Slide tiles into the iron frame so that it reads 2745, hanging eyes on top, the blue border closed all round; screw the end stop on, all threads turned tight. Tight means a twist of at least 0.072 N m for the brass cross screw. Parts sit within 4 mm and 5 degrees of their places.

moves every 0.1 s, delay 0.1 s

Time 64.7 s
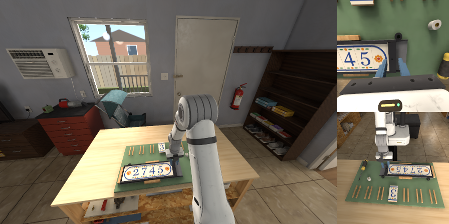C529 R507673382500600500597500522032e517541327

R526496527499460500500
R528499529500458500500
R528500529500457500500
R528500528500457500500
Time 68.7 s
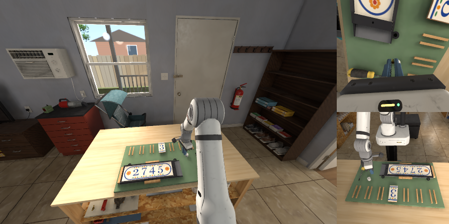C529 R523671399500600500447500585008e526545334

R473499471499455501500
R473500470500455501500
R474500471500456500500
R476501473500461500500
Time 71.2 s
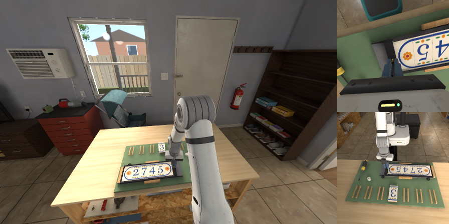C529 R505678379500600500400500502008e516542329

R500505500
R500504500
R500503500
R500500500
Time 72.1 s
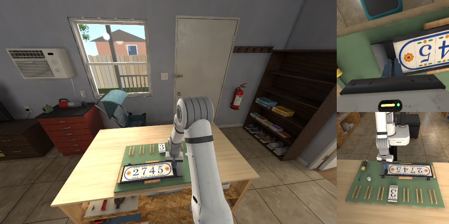C529 R506680379500600500400500502008e516543330

R500499500500513499500
R500501500500528499500
R499501500500545500500
R500500500500557500500
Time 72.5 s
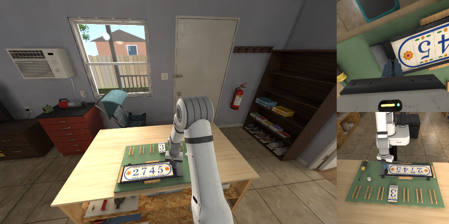C529 R506680380500600500403500526008e516543330

R500499500500563500500
R500500500500565499500
R500500499500565499500
R500500499500565499500
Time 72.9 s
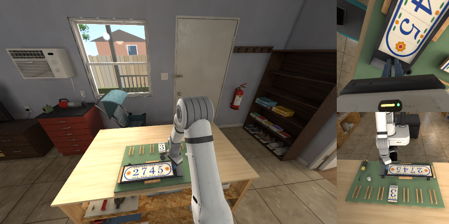C529 R506680380500600500447500585008e516543330

R500500500500565500500
R500500500501565500500
R500500500500565499500
R500499499500565499500
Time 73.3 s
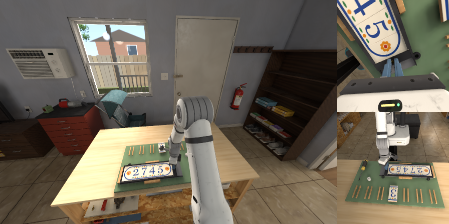C529 R506680380500600500543500590009e516543330

R500499499500565500500
R500499499501565500500
R500499499500565500500
R500499499500565500500
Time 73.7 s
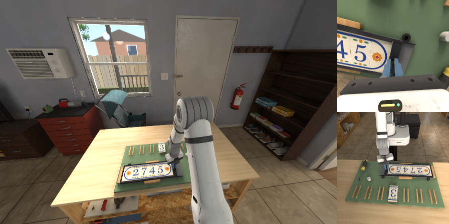C529 R506680380500600501597500523008e516543330

R500499499500565500500
R500499499500565500500
R500499499500565500500
R500499499500565500500
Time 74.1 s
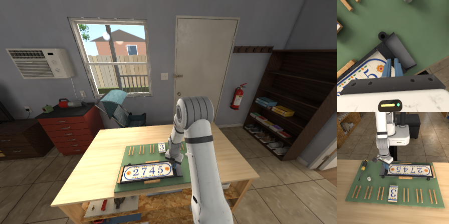C529 R506680380500600500579500438008e516543330

R499499500500565499500
R499499500500565500500
R499499500500565500500
R500499500500565500500
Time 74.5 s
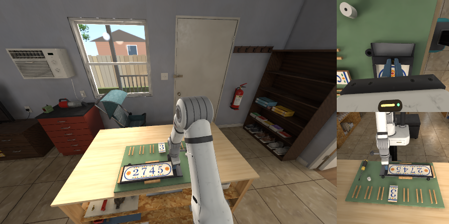C529 R506680380500600500501500400008e516543330

R500499500500566500500
R500499500501564500500
R500499500501553499500
R500499500500540499500
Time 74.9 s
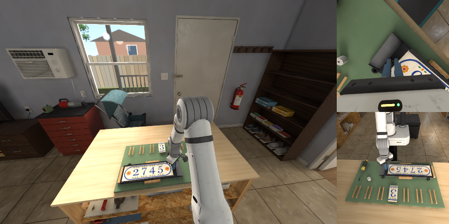C529 R506680380500600500430500429008e516543330

R500499500500522500500
R500499500500509500500
hold
hold
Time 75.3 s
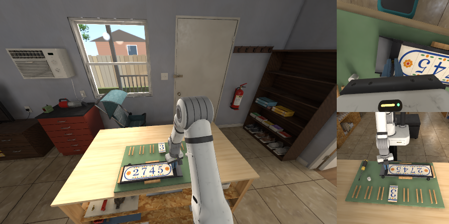C529 R506680380500600500409500459008e516543330

hold
R500499500500487500507
R500499500500472501500
R500499499500455501500
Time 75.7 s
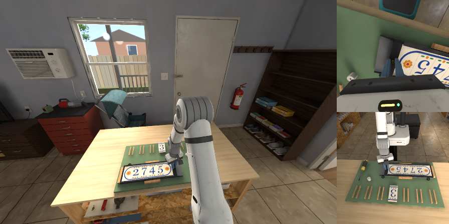C529 R506680380500600500417500444015e516543330

R500500499500443501500
R500500500500436500500
R500500500500435500500
R500500500500435500500
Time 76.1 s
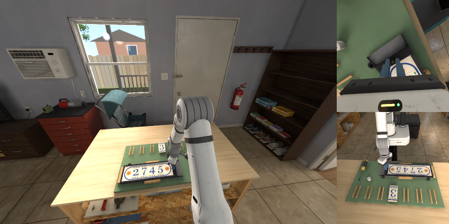C529 R506680380500600500474500403015e516543330

R500500499499435501500
R500500500499435501500
R500500500500435500500
R500500500500435500500
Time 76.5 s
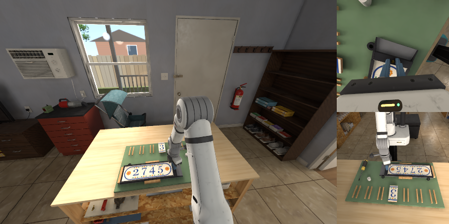C529 R506680380500600500568500426015e516543330

R500500499500434500500
R500500500499434501500
R500500500499435501500
R500499500500435500500
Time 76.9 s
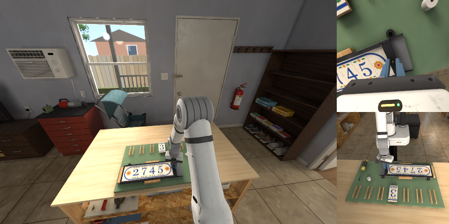C529 R505680380500600500600500507015e516543330

R500499500500435500500
R500499500500435500500
R500500500500435501500
R500500500500435501500
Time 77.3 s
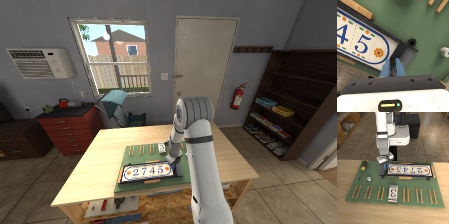C529 R505680380500600500557500582015e516543330

R500500500500435500500
R500500500500434500500
R500500500500434500500
R500500500500435500500
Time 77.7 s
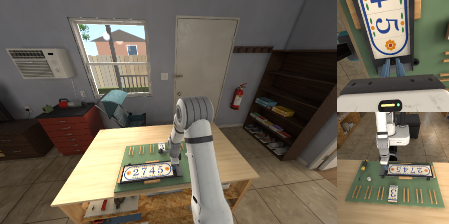C529 R506680380500600500470500595015e516543330

R500500500500435500500
R500500499499435500500
R500499500499437501500
R500499500500447501500
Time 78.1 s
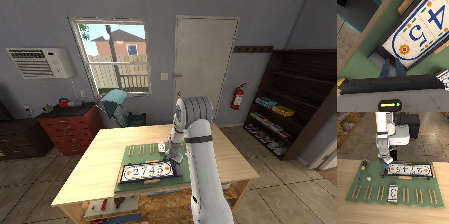C529 R505680379501600500412501547015e516543330

R500500500500462501493
R500500499500490500500
R500500500500518500500
R500500500500543499497
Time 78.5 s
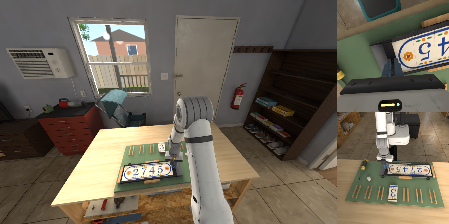C529 R505680379500600500401500517009e516543330

R500500500500558499500
R500500500501564499500
R500500500501565500500
R500500500501565500500
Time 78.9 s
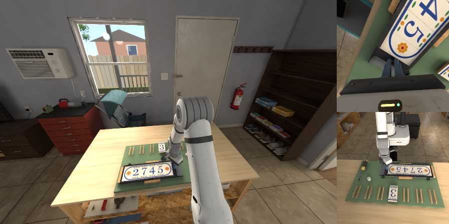C529 R506680380500600500446500584008e516543330

R500500500500566500500
R500500500500566499500
R500500500500565500500
R500500500500565500500
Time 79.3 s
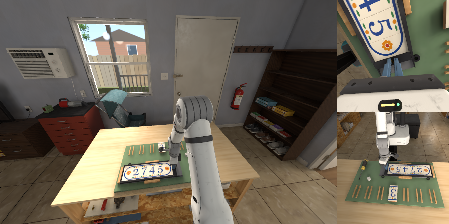C529 R505680380500600500532500595008e516543330

R500500499500565500500
R500500499500565499500
R500500499500565499500
R500500499500566500500
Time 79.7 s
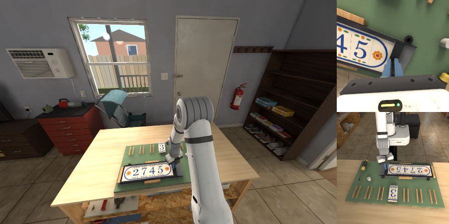C529 R506680380500600501590499544008e516543330

R500499499500566500500
R500499499500565500500
R500500499500565500500
R499500499500565500500
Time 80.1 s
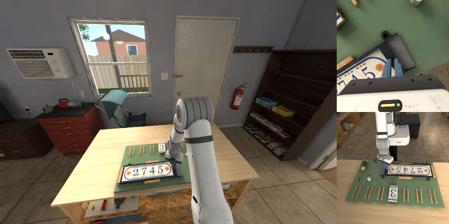C529 R506680380500600500585500447008e516543330

R499499499500565500500
R499499499500565500500
R499499499500565500500
R499499499500565500500
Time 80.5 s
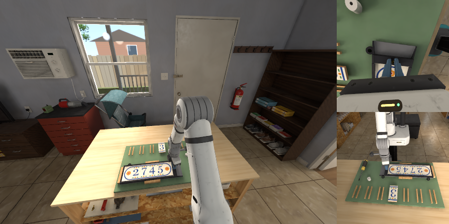C529 R506680380500600500523500403008e516543330

R499499500500566500500
R499499500500566499500
R499499500500563499500
R499499500501553500500
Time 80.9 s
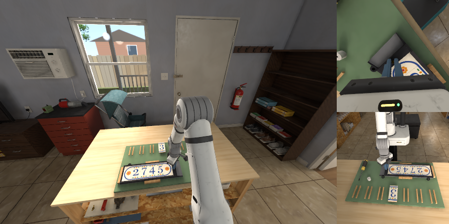C529 R506680379501600499430500428008e516544331

R499499500501540500500
R499499500501523500500
R499499500500509500500
hold
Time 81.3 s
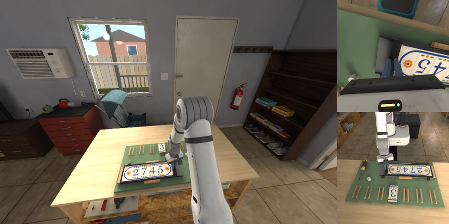C529 R506680379500600500409500459008e516543330

hold
R499499500500486500507
R499499500500471500500
R500499500500454501500
